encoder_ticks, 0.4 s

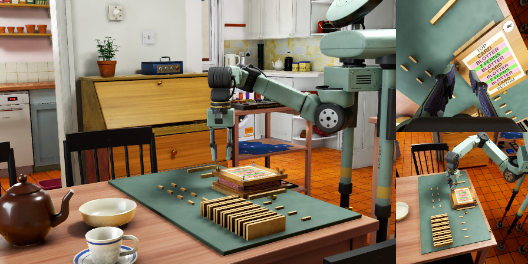R joints 43 111 -81 109 -67 92 -5, 657 119 873, -1 0 -100, -96 28 0, 30. Torso joints 546. Base. Camera 946 1600 1199, -14 -98 -16, -99 15 -2
2536,3307,1129,3291,1282,3091,1988,30,546,0,0,2048

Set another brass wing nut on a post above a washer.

2463,3277,1161,3299,1275,3151,1677,27,546,0,0,2048
